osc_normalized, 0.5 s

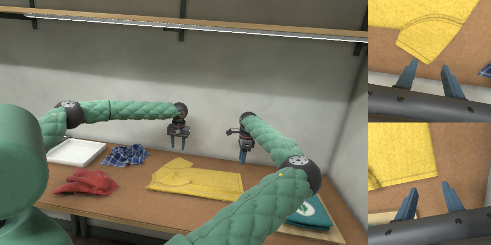R 984 -388 94, -2 0 -100, 98 20 -2, 45. L 981 -49 98, 12 0 -99, -6 100 0, 45. Base. Camera -161 -396 680, 90 25 -35, 30 -95 7

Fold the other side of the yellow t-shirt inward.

[0.030, 0.002, -0.012, 0.003, -0.023, 0.002, 0.18, 0.033, 0.005, -0.014, 0.011, -0.031, 0.106, 0.18, 0.000, 0.000, 0.000]
